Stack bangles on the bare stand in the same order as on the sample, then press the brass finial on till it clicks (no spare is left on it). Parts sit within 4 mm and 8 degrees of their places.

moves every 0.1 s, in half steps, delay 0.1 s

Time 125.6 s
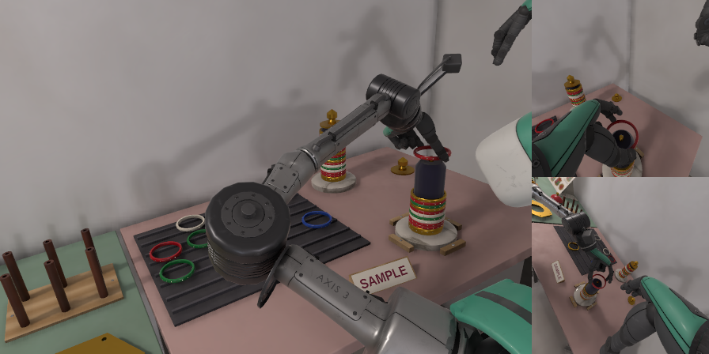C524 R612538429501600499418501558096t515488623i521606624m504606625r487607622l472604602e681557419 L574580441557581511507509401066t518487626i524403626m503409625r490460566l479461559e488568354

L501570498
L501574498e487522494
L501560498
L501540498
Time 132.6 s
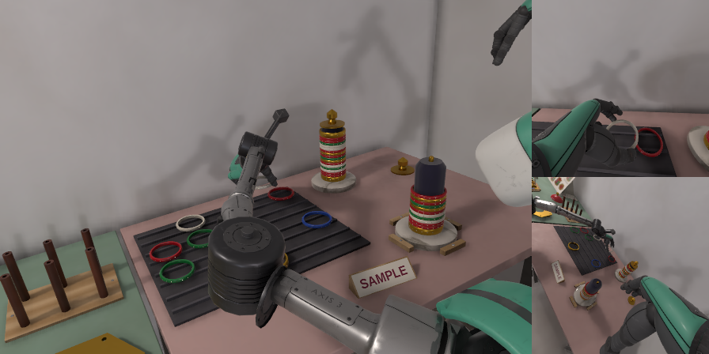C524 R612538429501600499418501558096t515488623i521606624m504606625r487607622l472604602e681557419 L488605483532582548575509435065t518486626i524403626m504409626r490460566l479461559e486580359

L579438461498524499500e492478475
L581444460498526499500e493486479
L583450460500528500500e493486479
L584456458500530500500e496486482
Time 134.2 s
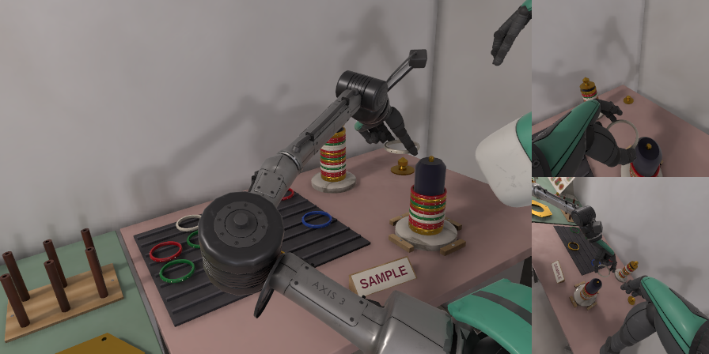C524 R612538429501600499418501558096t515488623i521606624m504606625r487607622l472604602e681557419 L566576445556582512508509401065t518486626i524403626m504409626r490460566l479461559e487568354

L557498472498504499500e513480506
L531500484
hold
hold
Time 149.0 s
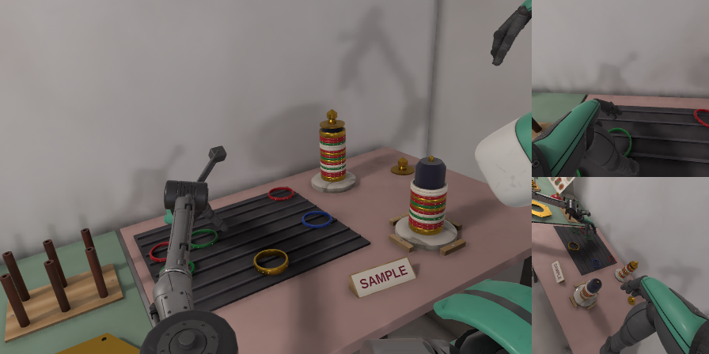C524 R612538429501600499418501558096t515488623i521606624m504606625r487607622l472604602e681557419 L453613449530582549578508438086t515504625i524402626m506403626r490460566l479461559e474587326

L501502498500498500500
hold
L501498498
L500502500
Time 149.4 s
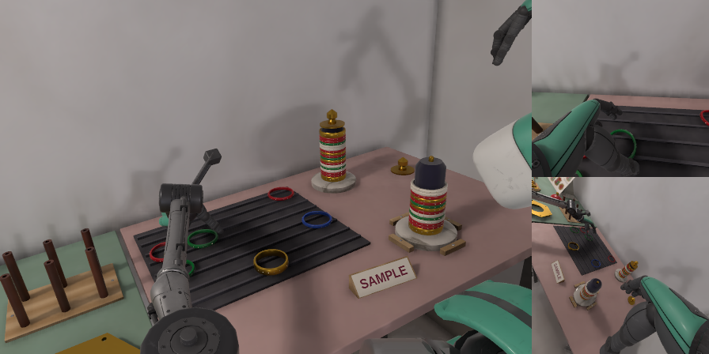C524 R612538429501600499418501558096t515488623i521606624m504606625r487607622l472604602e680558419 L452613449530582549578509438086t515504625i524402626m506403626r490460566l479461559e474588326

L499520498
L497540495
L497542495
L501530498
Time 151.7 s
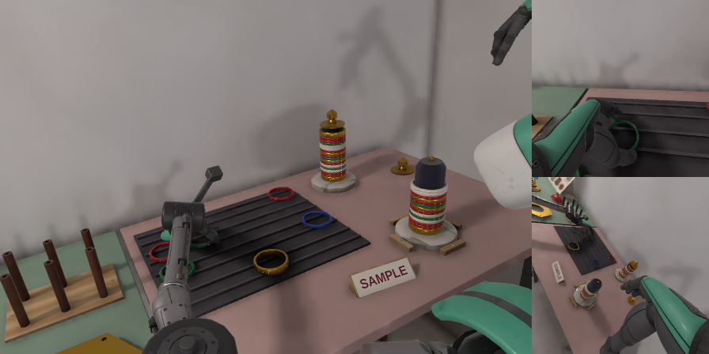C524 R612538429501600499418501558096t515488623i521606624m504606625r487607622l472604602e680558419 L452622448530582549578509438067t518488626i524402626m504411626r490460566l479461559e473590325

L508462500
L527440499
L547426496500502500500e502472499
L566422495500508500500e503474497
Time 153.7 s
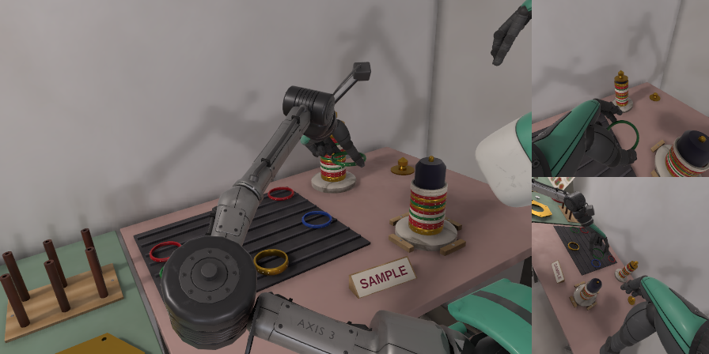C524 R612538429501600499418501558096t515488623i521606624m504606625r487607622l472604602e681557419 L536578444553582521525509404067t518488626i524402626m504411626r490460566l479461559e479573339

L607490494501520498500e525478544
L607492494500518500500e528476543
L605494495500514500500e530478543
L588498497501508498500e529482539
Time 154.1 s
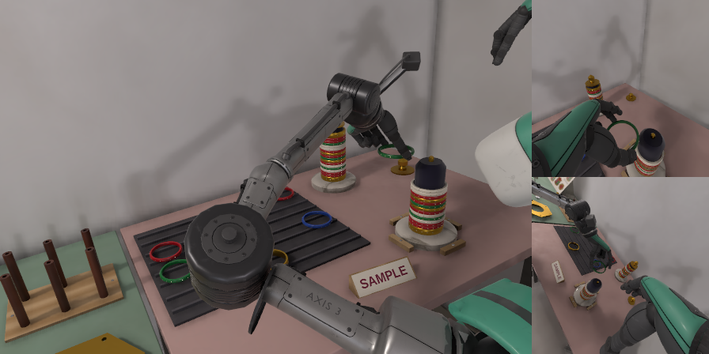C524 R612538429501600499418501558096t515488623i521606624m504606625r487607622l472604602e681557419 L559576442555582513510509401067t518488626i524402626m504411626r490460566l479461559e484569349

L565500497501504498500e524480525
L534500497e513488512
L511498497
hold
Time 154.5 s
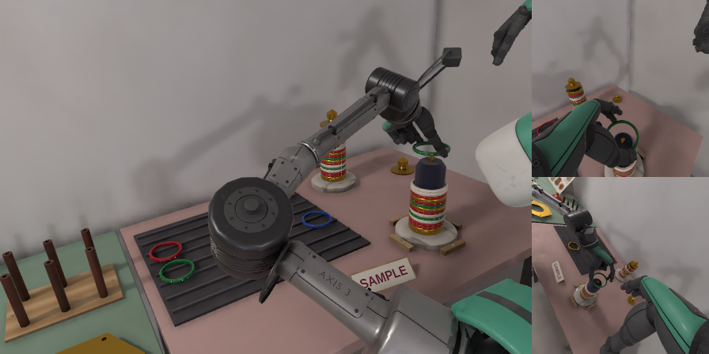C524 R612538429501600499418501558096t515488623i521606624m504606625r487607622l472604602e681557419 L574576442556582510506509401067t518488626i524402626m504411626r490460566l479461559e489565355

hold
L500514500
L500530500
L498540499
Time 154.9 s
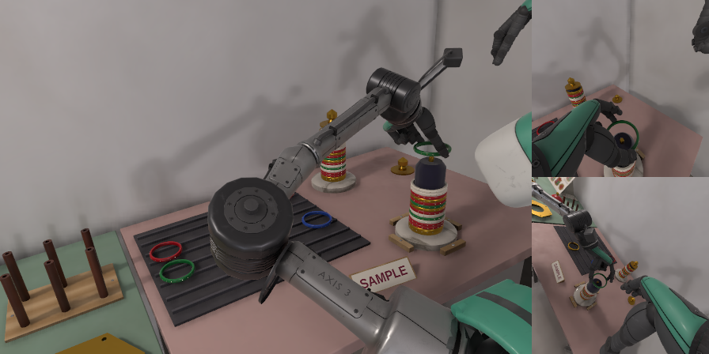C524 R612538429501600499418501558096t515488623i521606624m504606625r487607622l472604602e681557419 L574578442556582511506509401067t518488626i524402626m504411626r490460566l479461559e489566355

L498542499
L501550498
L501552498
L501546498e495508497
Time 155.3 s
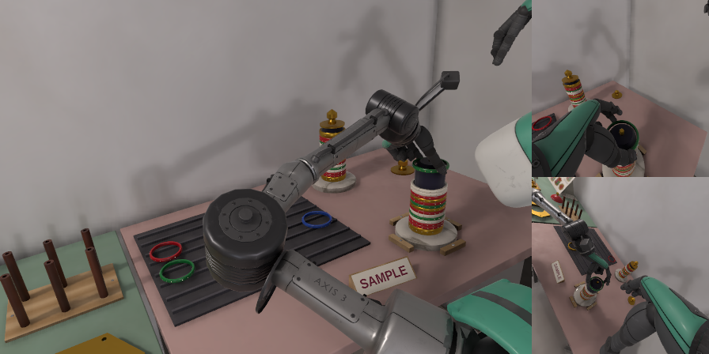C524 R612538429501600499418501558096t515488623i521606624m504606625r487607622l472604602e681558419 L574588442556582511506509401067t518488626i524402626m504411626r490460566l479461559e487570355

L501530498e497504497
L501512498
hold
hold
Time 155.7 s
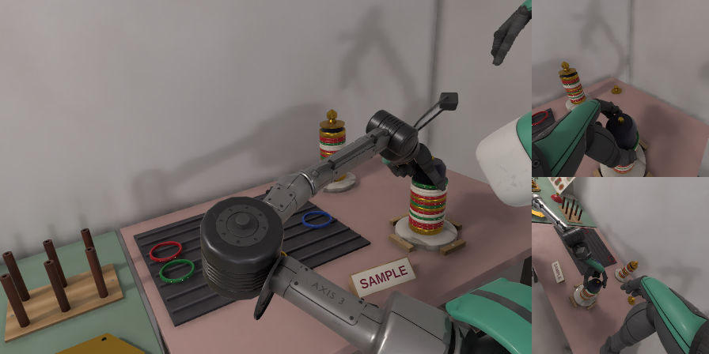C524 R612538429501600499418501558096t515488623i521606624m504606625r487607622l472604602e681557419 L574593442556582511506509401067t518488626i524402626m504411626r490460566l479461559e486571354

Lt499495500m500504500
L500498500t500498500m500501500
L498490499t500501500i500499500m500499500
L494480498t500501500i500498500m500499500
L492456500t500502500i500497500m500498500
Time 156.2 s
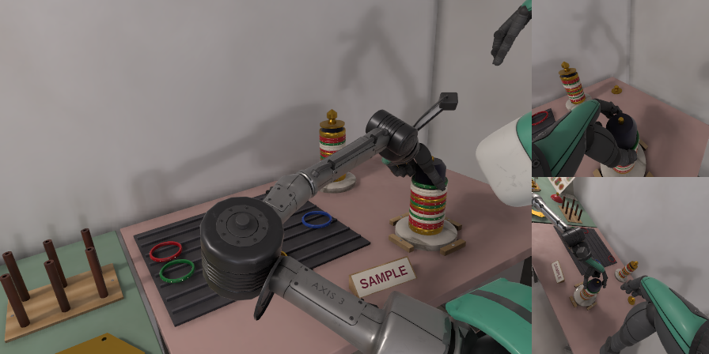C524 R612538429501600499418501558096t515488623i521606624m504606625r487607622l472604602e681557419 L574593442556582511506509401068t518489626i524402626m504410626r490460566l479461559e486571354

L485438500t500503500i500497500m500498500
L461438500t499508500m501493500
L432454498t498510499i500501500m502494500e485500471
L409480498500494500500t497509499i500502500
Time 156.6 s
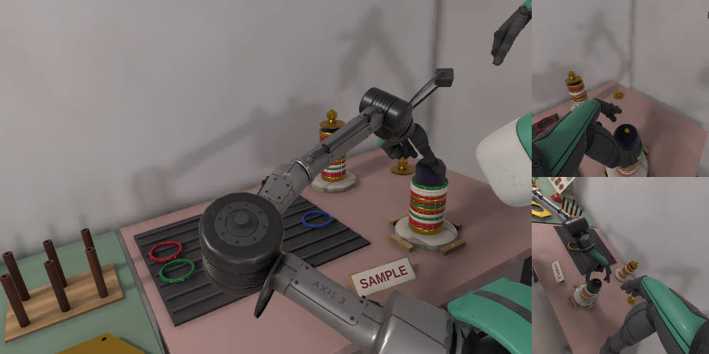C524 R612538429501600499418501558096t515488623i521606624m504606625r487607622l472604602e681557419 L569582442556582511506509401076t518493626i524398626m504407626r490460566l479461559e486569353

L397502497500490500500t498506499i500502500
L393516496500486500500t498504499i500497498
L393520496500484500500i500496498m501500500
L395522496500482500500i500495498e479522447
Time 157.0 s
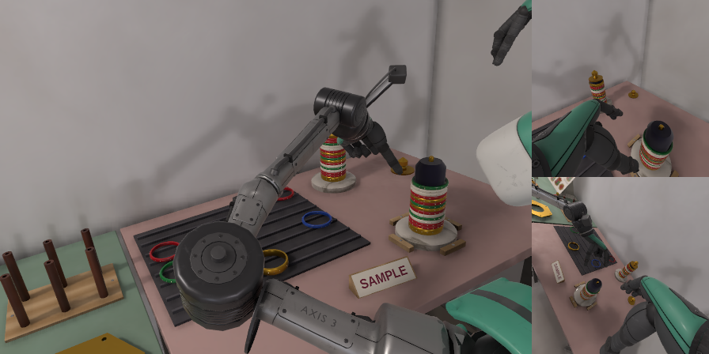C524 R612538429501600499418501558096t515488623i521606624m504606625r487607622l472604602e681557419 L548581441556582514513509401084t516502625i524404627m506403626r490460566l479461559e480574343

L397524497500480500500e483516448
L397524497500478500500
L398524495499478502500
L396528495499476502500
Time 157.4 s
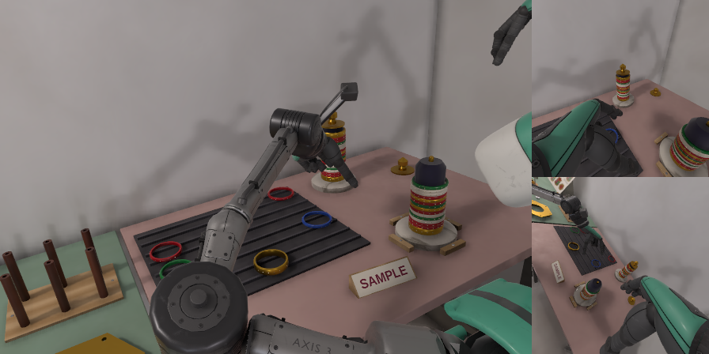C524 R612538429501600499418501558096t515488623i521606624m504606625r487607622l472604602e681557419 L523587441553582523529509405085t515503624i523404627m506403626r490460566l479461559e475580330

L397528497500476500500
L397528497500476500500
L397528497499476502500
L397530497499476502500e497510472
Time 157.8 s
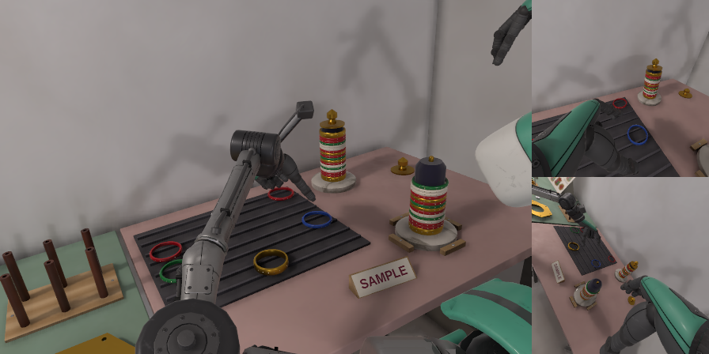C524 R612538429501600499418501558096t515488623i521606624m504606625r487607622l472604602e681557419 L504592440549582531543509410085t515503624i523404627m506403626r490460566l479461559e474583324

L399530498500476500500e498508477
L399528498500476500500e499508481
L397530497500476500500
L397528497500476500500
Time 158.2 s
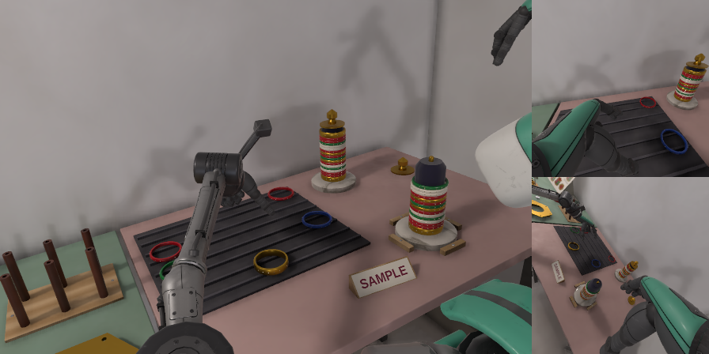C524 R612538429501600499418501558096t515488623i521606624m504606625r487607622l472604602e681558419 L479600440542582539560508420085t515503624i523404627m506403626r490460566l479461559e473586318

L398532495499478502500
L399532498499480502500
L399532498502480501500
L399530498502482501500
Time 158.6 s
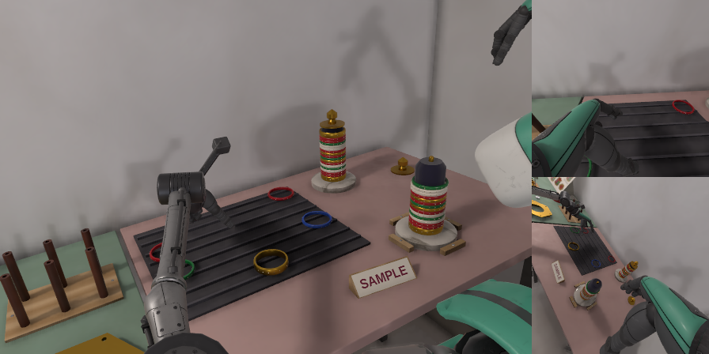C524 R612538429501600499418501558096t515488623i521606624m504606625r487607622l472604602e681558419 L456606439535582545571508430085t515503624i523404627m506403626r490460566l479461559e473589318

L399530498500484500500e500500516
L413524499499488502500
L434518499
L465510499
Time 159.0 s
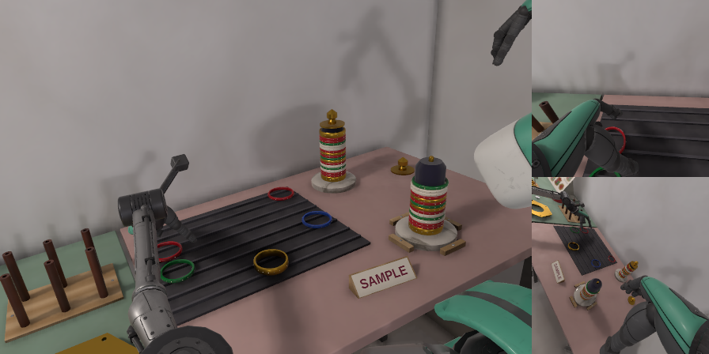C524 R612538429501600499418501558096t515488623i521606624m504606625r487607622l472604602e680558419 L438612439531582548577508437085t515503624i523404627m506403626r490460566l479461559e473589321

hold
L500498500
L502498501500498500500
hold
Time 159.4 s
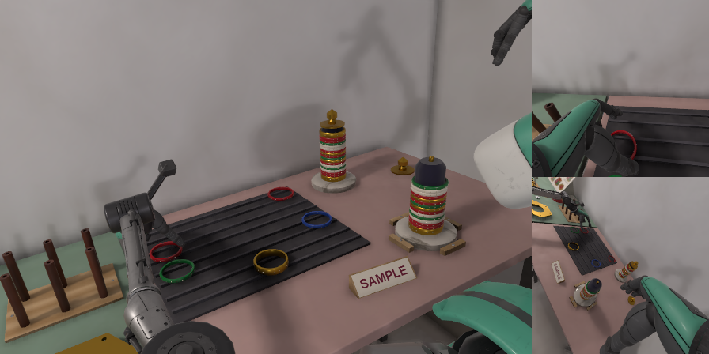C524 R612538429501600499418501558096t515488623i521606624m504606625r487607622l472604602e680558419 L434613439530582549578509438085t515503624i523404627m506403626r490460566l479461559e473589323

hold
L500520494
L498540491
L498544491
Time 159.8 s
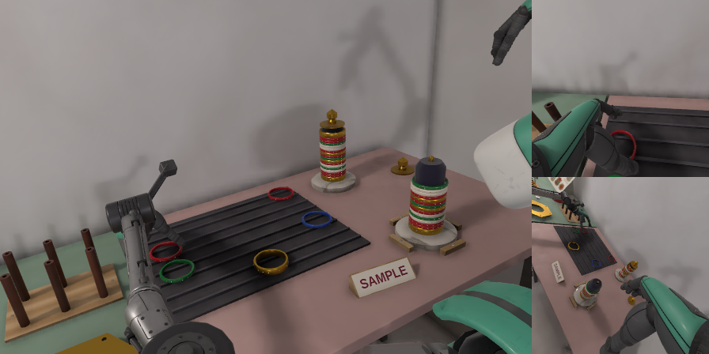C524 R612538429501600499418501558096t515488623i521606624m504606625r487607622l472604602e680558419 L434616438529582549578509438085t515503624i523404627m506403626r490460566l479461559e473591322

L499530496
L501514498
hold
hold
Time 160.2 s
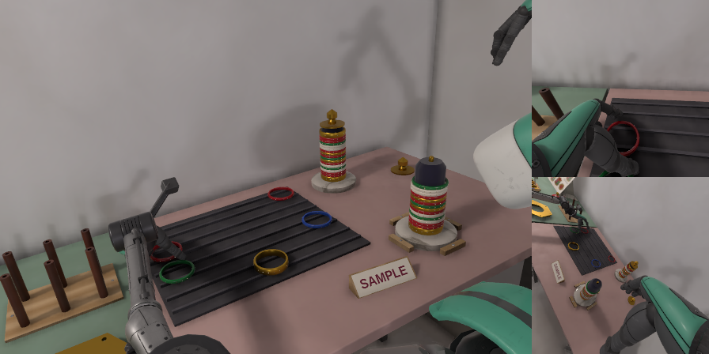C524 R612538429501600499418501558096t515488623i521606624m504606625r487607622l472604602e680558419 L434622437529582549578509438085t515503624i523404627m506403626r490460566l479461559e473592321

L500500500
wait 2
Lt501492501m498506500
Lt502487501
Lt502488501m498506500
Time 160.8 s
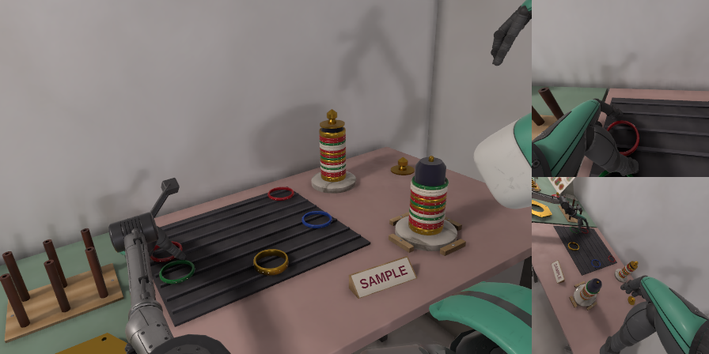C524 R612538429501600499418501558096t515488623i521606624m504606625r487607622l472604602e680558419 L433622437529582549578509438076t516497625i523404627m505407626r490460566l479461559e473592321

Lt502489501m499506500
Lt501492500m499506500
Lt501493500m499505500
Lm499506500
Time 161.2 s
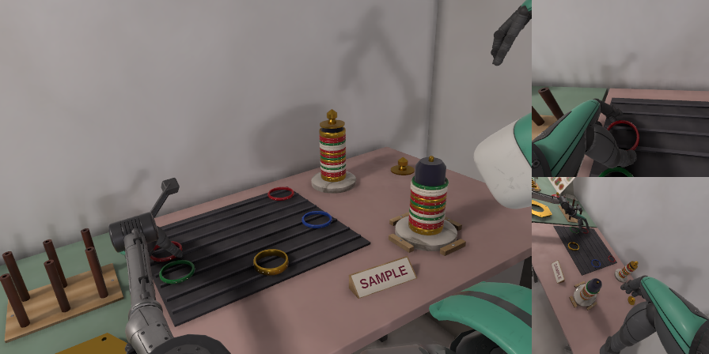C524 R612538429501600499418501558096t515488623i521606624m504606625r487607622l472604602e680558419 L433622438529582549578509438066t518488626i523404627m503410626r490460566l479461559e473592321

Lt500494500
hold
hold
L504482499
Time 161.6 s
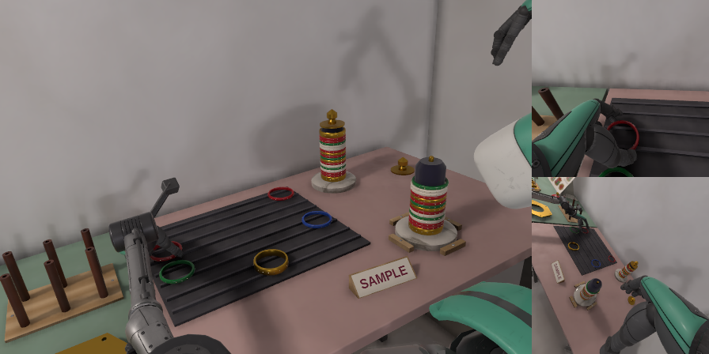C524 R612538429501600499418501558096t515488623i521606624m504606625r487607622l472604602e680558419 L434622438529582549578509438066t518488626i523404627m503411626r490460566l479461559e473592321

L512460501
L531438500
L554426500500502500500
L572424501500506500500e501478488
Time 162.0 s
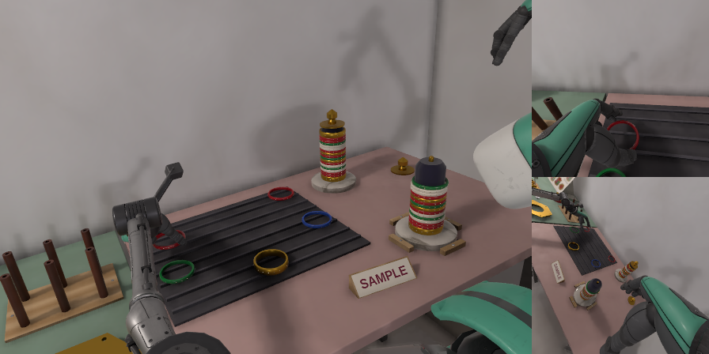C524 R612538429501600499418501558096t515488623i521606624m504606625r487607622l472604602e680558419 L438613438530582549578509438066t518488626i523404627m502411626r490460566l479461559e473590320

L586430503500512500500e503476490
L595440503500516500500
L599446502500520500500
L601454502498522499500
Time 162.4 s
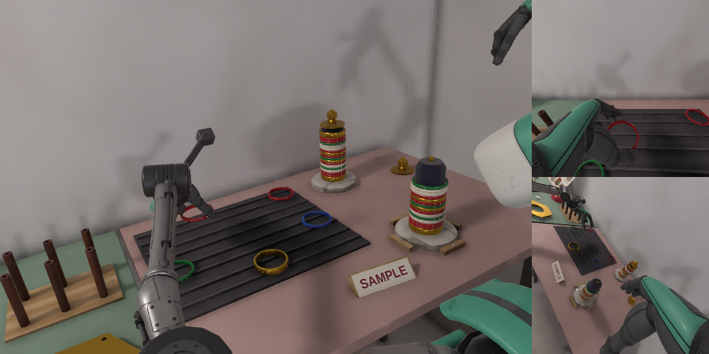C524 R612538429501600499418501558096t515488623i521606624m504606625r487607622l472604602e680558419 L459597438534582546571509430066t518488626i523404627m502411626r490460566l479461559e474586318

L603456503499522498500
L605460504501522498500
L607462504500524500500
L607466504500524500500e506480516
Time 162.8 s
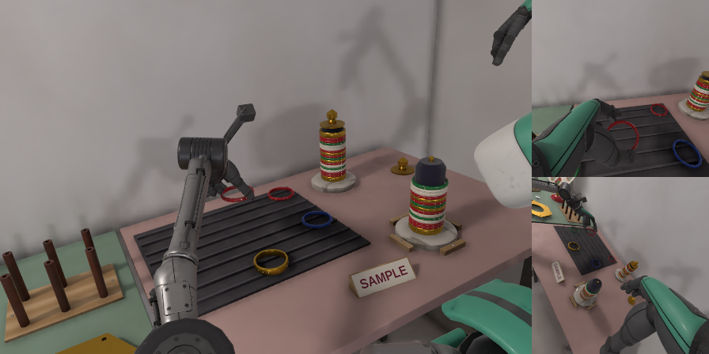C524 R612538429501600499418501558096t515488623i521606624m504606625r487607622l472604602e680558419 L482589439541582540559509420066t518488626i523404627m502411626r490460566l479461559e474584320

L607468504500526500500
L609470503500526500500
L609476503498526499500
L609476505499524498500
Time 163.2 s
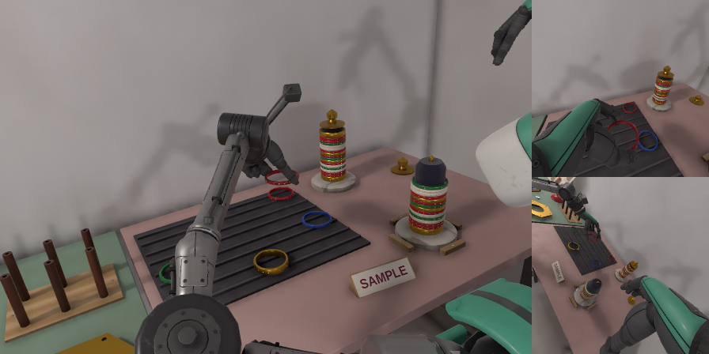C524 R612538429501600499418501558096t515488623i521606624m504606625r487607622l472604602e681557419 L502583439547582532545509411066t518488626i523404627m502411626r490460566l479461559e475580324

L609478505501524498500e510478534
L611480503500524500500
L611482503500524500500
L611484505500524500500
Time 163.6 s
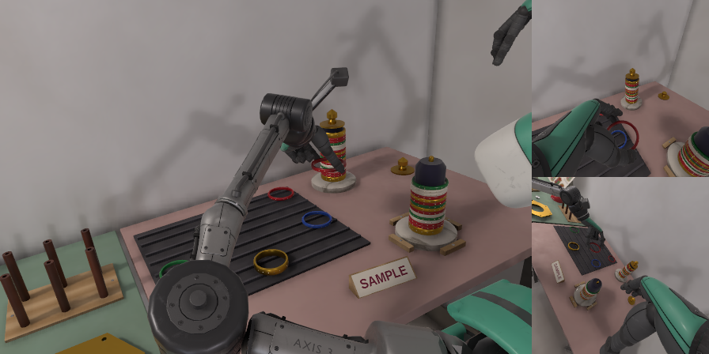C524 R612538429501600499418501558096t515488623i521606624m504606625r487607622l472604602e680558419 L526579440552582523529508405066t518488626i523404627m502411626r490460566l479461559e476576332

L611488505501522498500e518478546
L611488503501520498500e522476547
L611490503500518500500e527476553
L611494505500516500500e531476554
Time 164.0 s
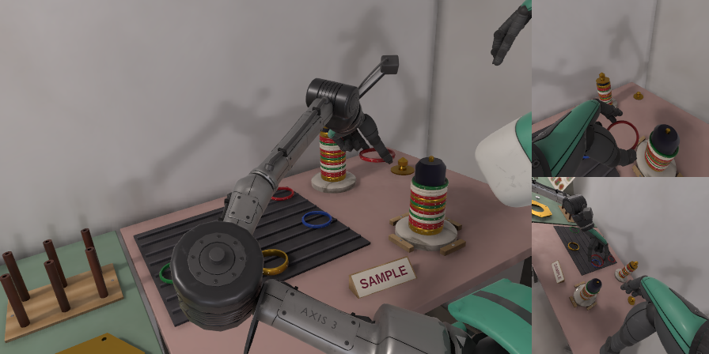C524 R612538429501600499418501558096t515488623i521606624m504606625r487607622l472604602e681558419 L553576441555582514512508401066t518488626i523404627m502411626r490460566l479461559e482570345

L609496505501512498500e534474551
L591500502e530480541
L568500500500502500500e527480530
L537500500
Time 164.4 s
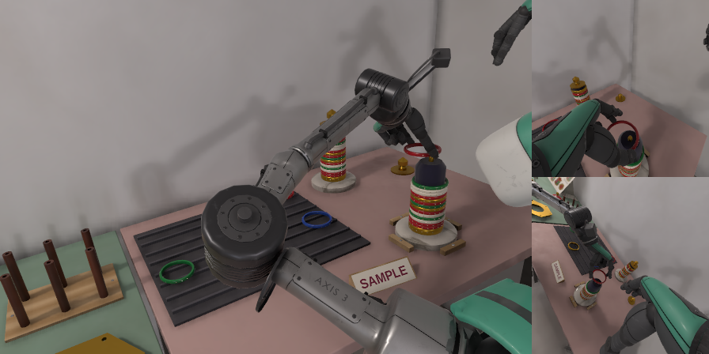C524 R612538429501600499418501558096t515488623i521606624m504606625r487607622l472604602e681557419 L571576442556582510507508401066t518488626i523403627m502411626r490460566l479461559e487566353

hold
hold
L498498499
L500502500
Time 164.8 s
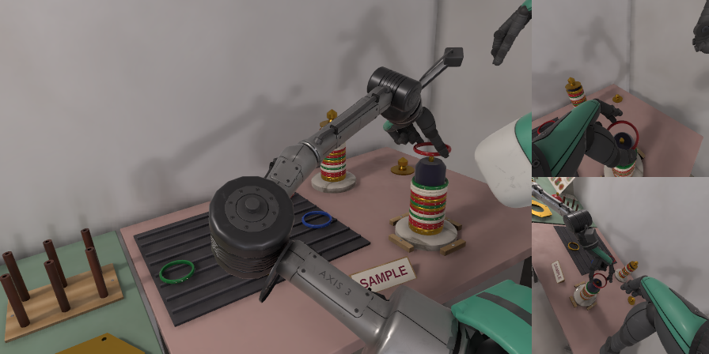C524 R612538429501600499418501558096t515488623i521606624m504606625r487607622l472604602e680558419 L574576442556582510506508401066t518488626i523403627m502411626r490460566l479461559e490565355

L500514500
L500528500
L499536498
L501538498
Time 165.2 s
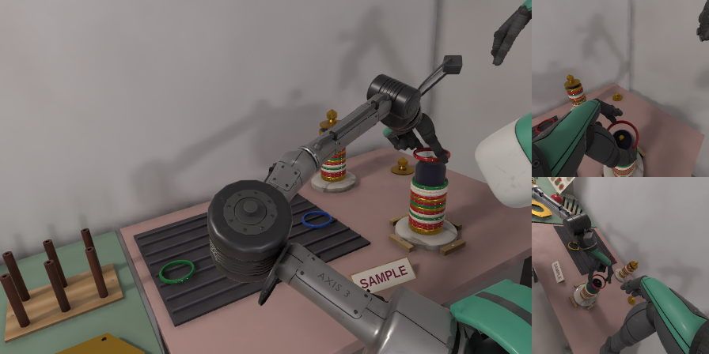C524 R612538429501600499418501558096t515488623i521606624m504606625r487607622l472604602e680558419 L574581442556582510506508401066t518488626i523403627m502411626r490460566l479461559e488567355

L501542498
L501546498
L500538500
L500526500e495506497
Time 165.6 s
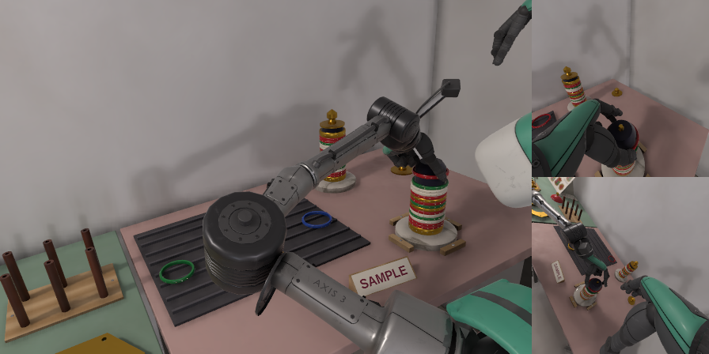C524 R612538429501600499418501558096t515488623i521606624m504606625r487607622l472604602e680558419 L574590442556582510506508401066t518488626i523403627m502411626r490460566l479461559e487570355

L501512498e499496496
hold
hold
hold
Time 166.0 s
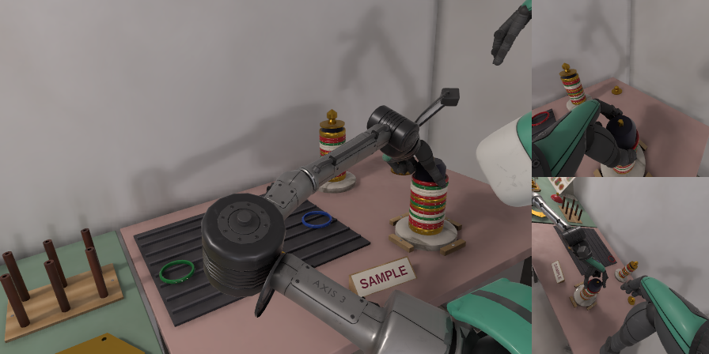C524 R612538429501600499418501558096t515488623i521606624m504606625r487607622l472604602e681557419 L574592442556582511506508401066t518488626i523403627m502411626r490460566l479461559e487570354

hold
L500498500
Lt500497500i500499500m500503500
Lt499500500i500499500m500501500
L498494499t500501500m500499500
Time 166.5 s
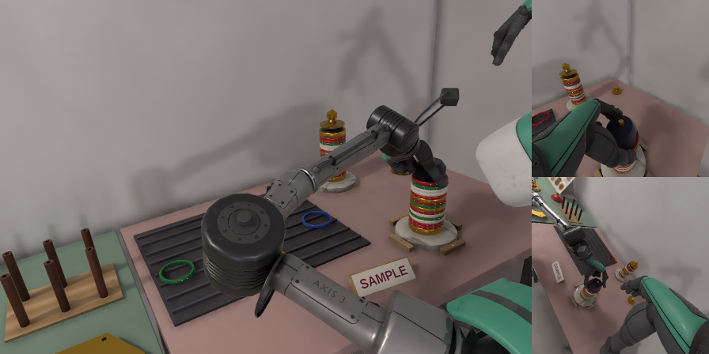C524 R612538429501600499418501558096t515488623i521606624m504606625r487607622l472604602e681557419 L574592442556582511506508401066t518488626i523403627m502411626r490460566l479461559e487570354

L496486499t500502500i500498499m500498500
L494468500t500502500m500498500
L492446500i500499500m500498500
L476442512t499508500i500496499m501494500
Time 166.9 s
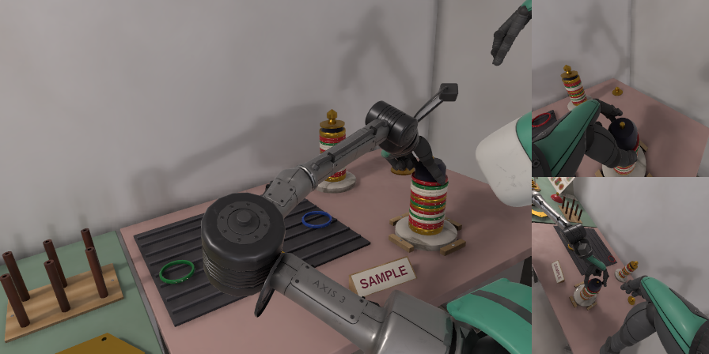C524 R612538429501600499418501558096t515488623i521606624m504606625r487607622l472604602e681557419 L573588442556582511507508401069t518490626i523404627m502409626r490460566l479461559e487569354

L449460536500496500500t498510499m503495499
L427488555500490500500t498510499e496508499
L417512560500482500500i500500499e495508497
L415526560502476501500t499504499i500501499m501499500
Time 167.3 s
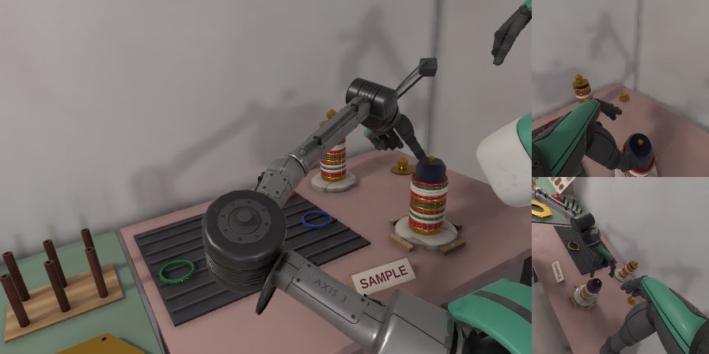C524 R612538429501600499418501558096t515488623i521606624m504606625r487607622l472604602e680558419 L561581450555582513511508401084t516501625i523400626m505403625r490460566l479461559e487569354

L418534559502472501500t499502499i500502499
L420538559500468500500
L420540559500466500500m501500500e500508506
L420542559500466500500e504504509
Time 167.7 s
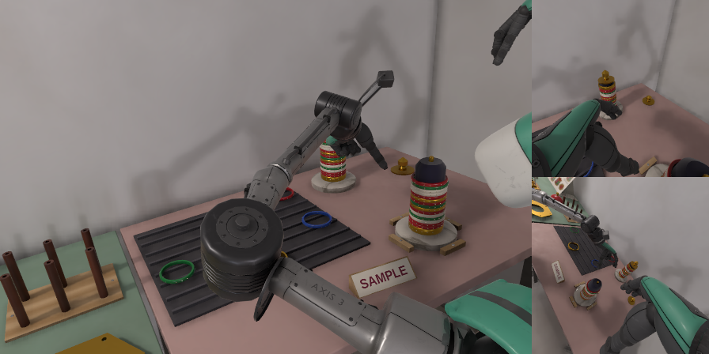C524 R612538429501600500418501558096t515488623i521606624m504606625r487607622l472604602e680558419 L545587461552582523529508405086t516503624i523403625m506403625r490460566l479461559e486572355

L422542558502464501500e505502512
L422544558502464501500
L422544558502464501500
L422544558500464500500
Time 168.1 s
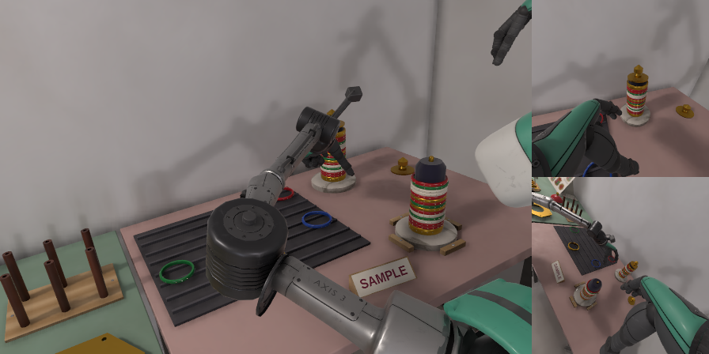C524 R612538429501600499418501558096t515488623i521606624m504606625r487607622l472604602e681557419 L528596474545582535551508415086t515503624i523403625m507403625r490460566l479461559e487573357

L424544558499466502500
L424546560501470502500e525512538
L422546560502472501500
L430540553502476501500
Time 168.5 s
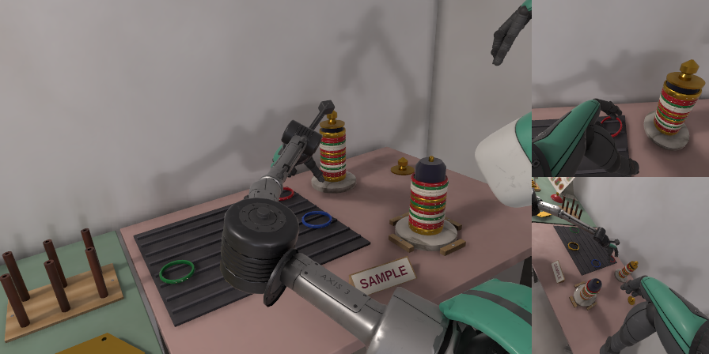C524 R612538429501600499418501558096t515488623i521606624m504606625r487607622l472604602e680558419 L509607489535582545572508431086t515503624i523403625m507403625r490460566l479461559e493578367

L442534544502484501500
L463522531
L484508514
L497500503
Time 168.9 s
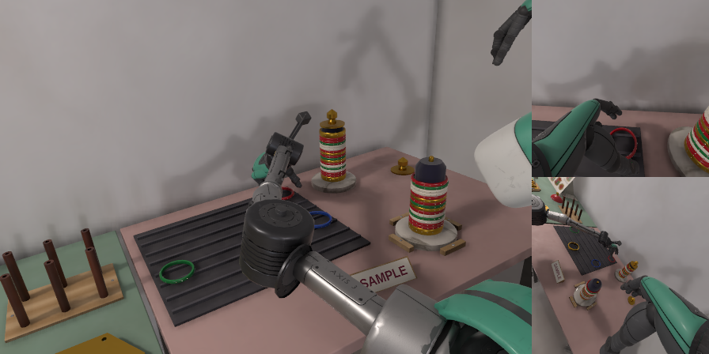C524 R612538429501600499418501558096t515488623i521606624m504606625r487607622l472604602e680558419 L498614497531582548578508437086t515503624i523403625m507403625r490460566l479461559e497582372

hold
hold
L502520499
L502540499
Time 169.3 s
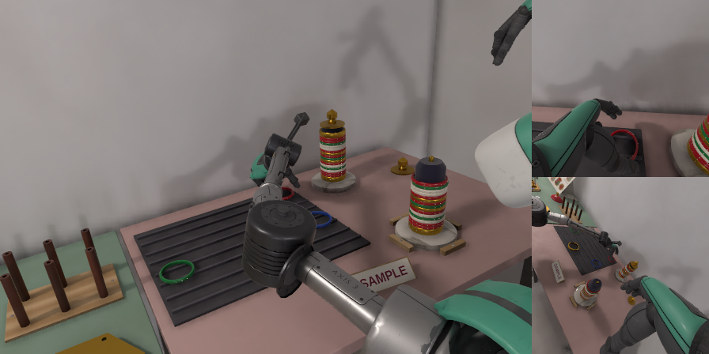C524 R612538429501600499418501558096t515488623i521606624m504606625r487607622l472604602e680558419 L498613497530582549578509438086t515503624i523403625m507403625r490460566l479461559e497582372

L501544498
L499530498e498504499
L501514498e500498500
hold
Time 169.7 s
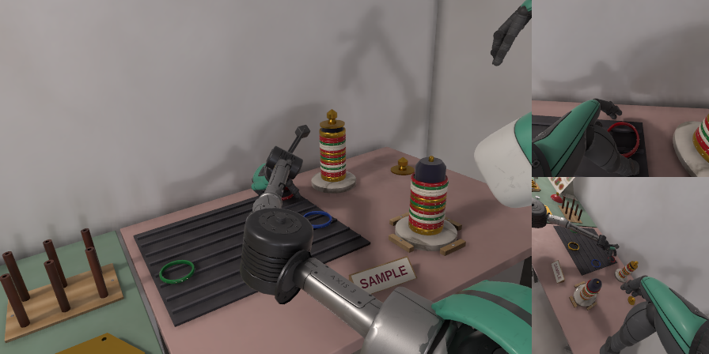C524 R612538429501600499418501558096t515488623i521606624m504606625r487607622l472604602e681557419 L498622497530582549578509438086t515503624i523403625m507403625r490460566l479461559e496584372

hold
hold
Lt501494500m498506500
Lt501488501
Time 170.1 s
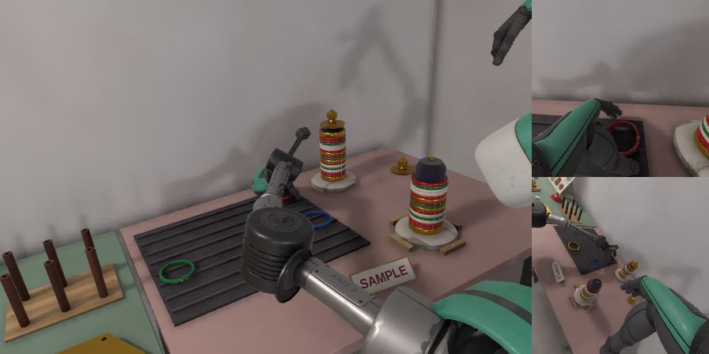C524 R612538429501600499418501558096t515488623i521606624m504606625r487607622l472604602e681558419 L498622497530582549578509438086t515503624i523403625m507403625r490460566l479461559e496584372

Lt501488501m498506500
Lt501489501m499505500
Lt501490500m499505500
Lt501492500m499505500
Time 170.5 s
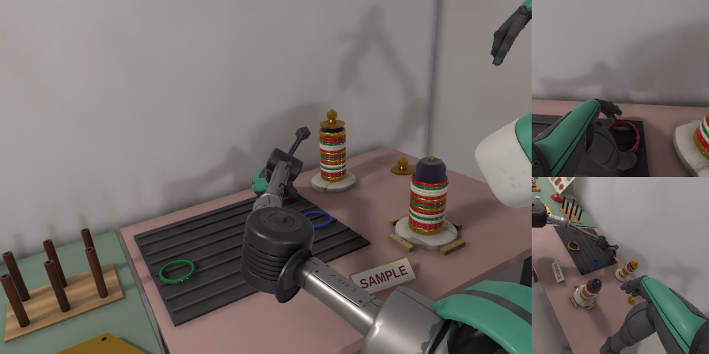C524 R612538429501600499418501558096t515488623i521606624m504606625r487607622l472604602e681558419 L498622497530582549578509438070t517491625i523403625m504410625r490460566l479461559e496584372

Lt501491500
Lt501490500m500505500
Lt500491500
Lm500506499
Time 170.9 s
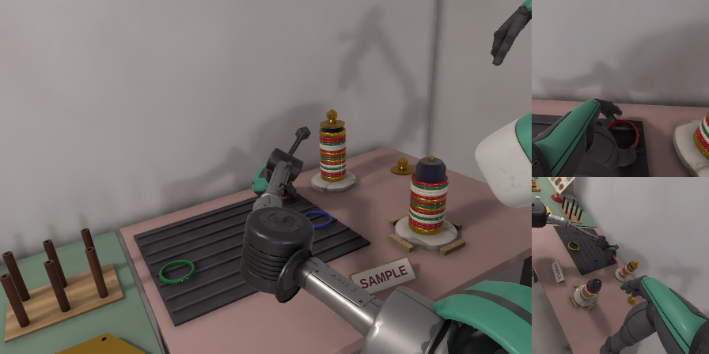C524 R612538429501600499418501558096t515488623i521606624m504606625r487607622l472604602e681558419 L498622497530582549578509438066t518487626i523403625m503410625r490460566l479461559e496584372

Lt499493500m500507499
hold
L501496498
L502482499
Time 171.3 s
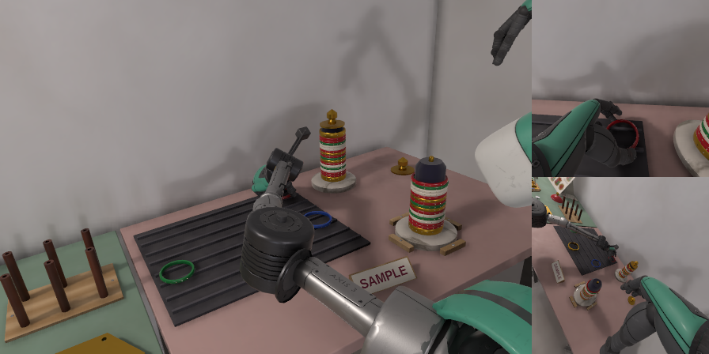C524 R612538429501600499418501558096t515488623i521606624m504606625r487607622l472604602e681558419 L498622497530582549578509438065t519486626i523403625m503410625r490460566l479461559e496584372

L505462495
L518438488
L531422477499504502500
L546418467499512502500
